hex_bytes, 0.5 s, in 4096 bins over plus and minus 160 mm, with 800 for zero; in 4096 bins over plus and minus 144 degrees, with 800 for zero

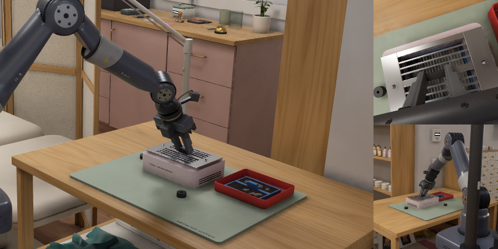R 28 602 1684, 32 87 37, 76 0 -65, 31. Camera 688, 2 30 95, 100 -6 0

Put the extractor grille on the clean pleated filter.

7DC801837800800800FFF
